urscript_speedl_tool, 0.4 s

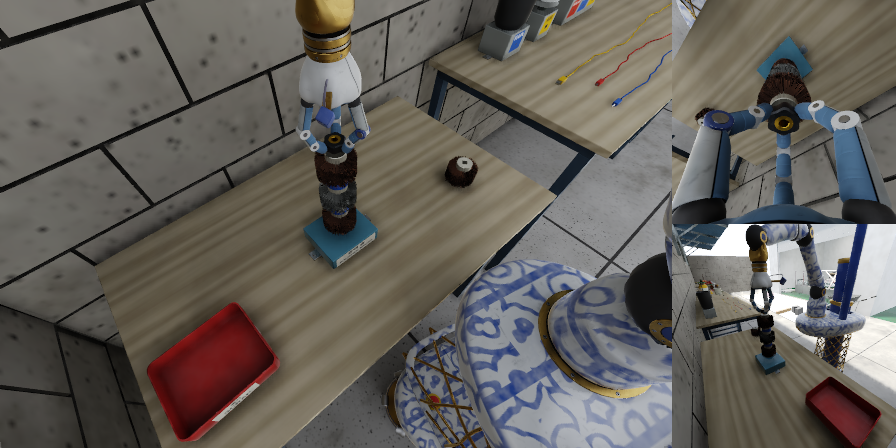R -19 355 406, 1 100 1, -84 0 54, 29, tips 0 -23 146, 20 11 146, -20 11 146. Base. Camera 669, -4 83 56, 100 5 0

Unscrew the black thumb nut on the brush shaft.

speedl(in_tool([0.000, 0.000, 0.000, -0.01, 0.00, -2.19]), a=5)
rq_move(230)
set_thumb([0.000, 0.000, 0.000])
set_index([0.000, 0.000, 0.000])
set_middle([0.000, 0.000, 0.000])
set_base([0.000, 0.000, 0.000])
